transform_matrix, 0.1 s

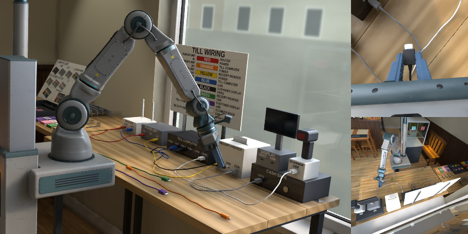R 492 -320 920, 31 -33 -89, -72 -69 1, 20. Base. Camera -694 -1531 1410, 61 77 -19, 79 -61 7
matrix: 0.617 -0.723 0.310 0.492 -0.642 -0.691 -0.333 -0.320 0.455 0.006 -0.890 0.920; gripper: 0.020
base: 0.000 0.000 0.000

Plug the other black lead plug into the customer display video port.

matrix: 0.749 -0.535 0.392 0.523 -0.475 -0.845 -0.246 -0.336 0.463 -0.002 -0.886 0.934; gripper: 0.000
